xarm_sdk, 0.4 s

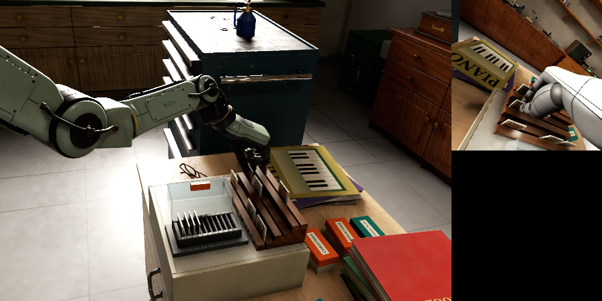R 663 453 200, 9 1 -100, 100 -1 9, 0, tips 19 46 149, 22 66 151, 8 52 90, -13 48 79. Base. Camera 416 -412 771, 17 84 -51, 98 -16 7
arm.set_servo_cartesian([663.1, 453.0, 200.4, 174.8, -0.6, 89.7])
arm.set_gripper_position(0)
arm.move_thumb(19.2, 46.4, 149.2)
arm.move_index(22.0, 65.8, 151.2)
arm.move_middle(8.0, 52.2, 89.7)
arm.move_ring(-13.2, 48.3, 79.4)
base.move(0.0, 0.0, 0.0)

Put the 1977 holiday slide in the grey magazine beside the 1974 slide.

arm.set_servo_cartesian([662.9, 452.9, 208.4, 174.7, -0.6, 89.7])
arm.move_thumb(21.1, 58.3, 144.2)
arm.move_index(23.4, 56.0, 147.2)
arm.move_middle(8.0, 52.3, 85.7)
arm.move_ring(-13.2, 48.3, 75.3)
base.move(-0.1, 0.0, 0.0)
